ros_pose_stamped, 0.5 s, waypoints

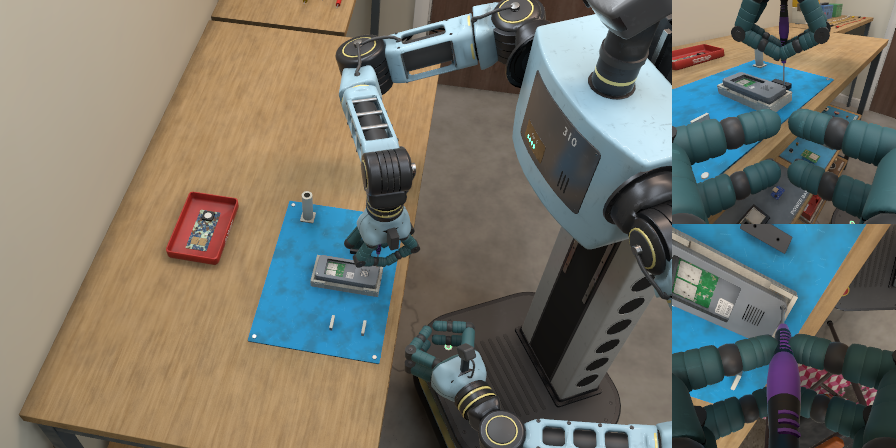R 395 -11 75, -1 3 -100, -100 2 1, 3, tips 18 -10 107, 19 9 107, -19 5 109, -19 -4 109. L 375 142 76, 11 -99 -12, -99 -11 0, 3, tips 19 10 109, 19 -10 109, -19 -10 109, -19 10 109. Base. Camera 707 680 1135, -19 -59 -79, -95 31 0
right_pose: {position: {x: 0.3949, y: -0.0107, z: 0.0749}, orientation: {x: -0.700, y: 0.714, z: 0.013, w: 0.005}}
right_gripper: {position: 0.0028}
right_thumb: {thumb_x: 0.0182, thumb_y: -0.0097, thumb_z: 0.1070}
right_index: {index_x: 0.0186, index_y: 0.0093, index_z: 0.1074}
right_middle: {middle_x: -0.0186, middle_y: 0.0049, middle_z: 0.1087}
right_ring: {ring_x: -0.0186, ring_y: -0.0044, ring_z: 0.1089}
left_pose: {position: {x: 0.3747, y: 0.1418, z: 0.0762}, orientation: {x: 0.557, y: -0.497, z: 0.497, w: 0.442}}
left_gripper: {position: 0.0034}
left_thumb: {thumb_x: 0.0186, thumb_y: 0.0100, thumb_z: 0.1094}
left_index: {index_x: 0.0186, index_y: -0.0096, index_z: 0.1087}
left_middle: {middle_x: -0.0186, middle_y: -0.0097, middle_z: 0.1089}
left_ring: {ring_x: -0.0186, ring_y: 0.0102, ring_z: 0.1088}
base: {forward: 0.0000, left: 0.0000, turn_left: 0.000}

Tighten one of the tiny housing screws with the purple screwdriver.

right_pose: {position: {x: 0.4098, y: -0.0183, z: 0.0732}, orientation: {x: -0.306, y: 0.952, z: 0.009, w: 0.009}}
right_gripper: {position: 0.0000}
right_thumb: {thumb_x: 0.0177, thumb_y: 0.0002, thumb_z: 0.0996}
right_index: {index_x: 0.0276, index_y: -0.0057, index_z: 0.0934}
right_middle: {middle_x: -0.0186, middle_y: -0.0131, middle_z: 0.0922}
right_ring: {ring_x: -0.0186, ring_y: 0.0136, ring_z: 0.0916}
left_pose: {position: {x: 0.3748, y: 0.1418, z: 0.0761}, orientation: {x: 0.557, y: -0.497, z: 0.497, w: 0.442}}
left_gripper: {position: 0.0033}
left_thumb: {thumb_x: 0.0186, thumb_y: 0.0097, thumb_z: 0.1089}
left_index: {index_x: 0.0186, index_y: -0.0098, index_z: 0.1089}
left_middle: {middle_x: -0.0186, middle_y: -0.0098, middle_z: 0.1085}
left_ring: {ring_x: -0.0186, ring_y: 0.0096, ring_z: 0.1086}
